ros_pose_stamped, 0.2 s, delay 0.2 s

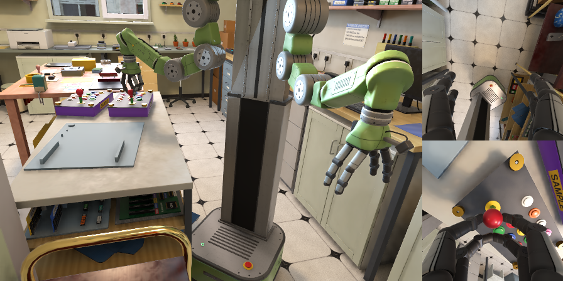R 70 -600 116, -7 0 -100, -3 -100 1, 26, tips 18 -21 145, 18 22 145, -18 4 139, -18 -5 139. L 417 462 139, 0 0 -100, 79 -62 0, 126, tips 18 74 147, 18 -74 147, -18 -74 147, -18 74 147. Base. Camera 1109 442 494, -80 -45 -41, -50 86 3
right_pose: {position: {x: 0.0699, y: -0.6002, z: 0.1156}, orientation: {x: 0.999, y: -0.015, z: -0.036, w: 0.003}}
right_gripper: {position: 0.0262}
right_thumb: {thumb_x: 0.0183, thumb_y: -0.0206, thumb_z: 0.1451}
right_index: {index_x: 0.0184, index_y: 0.0216, index_z: 0.1452}
right_middle: {middle_x: -0.0184, middle_y: 0.0042, middle_z: 0.1393}
right_ring: {ring_x: -0.0184, ring_y: -0.0046, ring_z: 0.1394}
left_pose: {position: {x: 0.4171, y: 0.4616, z: 0.1385}, orientation: {x: -0.899, y: -0.438, z: 0.000, w: 0.000}}
left_gripper: {position: 0.1261}
left_thumb: {thumb_x: 0.0184, thumb_y: 0.0740, thumb_z: 0.1466}
left_index: {index_x: 0.0184, index_y: -0.0741, index_z: 0.1465}
left_middle: {middle_x: -0.0184, middle_y: -0.0741, middle_z: 0.1465}
left_ring: {ring_x: -0.0184, ring_y: 0.0741, ring_z: 0.1465}
base: {forward: 0.0000, left: 0.0000, turn_left: 0.000}

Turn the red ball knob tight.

right_pose: {position: {x: 0.0719, y: -0.5923, z: 0.1185}, orientation: {x: 0.961, y: -0.274, z: -0.035, w: -0.009}}
right_gripper: {position: 0.0268}
right_thumb: {thumb_x: 0.0183, thumb_y: -0.0217, thumb_z: 0.1452}
right_index: {index_x: 0.0184, index_y: 0.0226, index_z: 0.1455}
right_middle: {middle_x: -0.0184, middle_y: 0.0055, middle_z: 0.1398}
right_ring: {ring_x: -0.0184, ring_y: -0.0061, ring_z: 0.1401}
left_pose: {position: {x: 0.4167, y: 0.4614, z: 0.1386}, orientation: {x: -0.899, y: -0.438, z: 0.001, w: -0.001}}
base: {forward: 0.0000, left: -0.0001, turn_left: 0.000}
